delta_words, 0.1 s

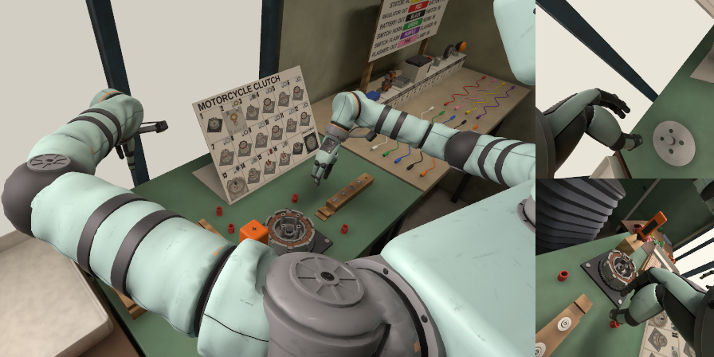R 180 593 700, 0 100 0, -65 0 -76, 15, tips 12 20 104, 13 59 105, 5 37 62. L -300 508 638, 0 100 0, 57 0 -82, 40, tips 13 -13 104, 20 -66 105, 6 -65 105. Base. Camera 709, 4 65 76, 100 -6 0

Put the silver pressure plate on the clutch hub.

R right 0 close 1t500500500i500499500m500500500 L right 1 down 1 tipaway 0t500500500m500501500 B500500500
